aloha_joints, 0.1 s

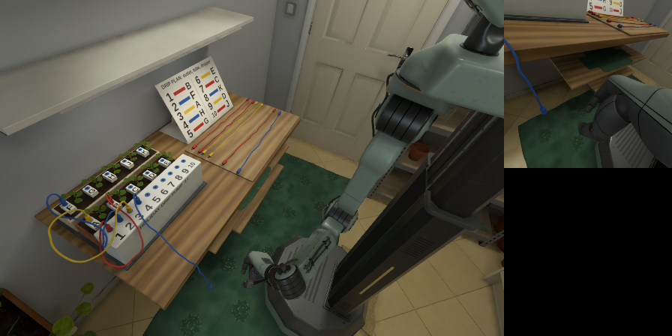R joints -76 3 101 -38 -109 129, 313 360 708, 24 29 -93, 56 -82 -11, 15, tips 19 33 149, 20 80 150, 8 53 90, -13 48 79. Torso joints 570. Base. Camera 206 675 1613, 27 -64 -72, -88 -47 9
[-1.333, 0.047, 1.771, -0.658, -1.904, 2.254, 0.13, 0.019, 0.033, 0.149, 0.020, 0.080, 0.150, 0.008, 0.053, 0.090, -0.013, 0.048, 0.079, 0.570, 0.000, 0.000, 0.000]

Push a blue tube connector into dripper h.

[-1.332, 0.042, 1.725, -0.646, -1.860, 2.283, 0.13, 0.019, 0.032, 0.149, 0.020, 0.080, 0.150, 0.007, 0.052, 0.090, -0.013, 0.048, 0.080, 0.570, 0.000, 0.000, 0.000]
